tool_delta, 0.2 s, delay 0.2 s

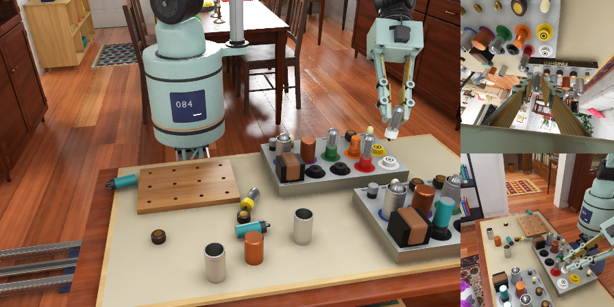R 389 425 878, -13 66 -74, 99 10 -9, 26. Base. Camera 617, -2 52 86, 100 3 0

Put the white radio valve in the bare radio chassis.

R534506528487504503491 B500500500
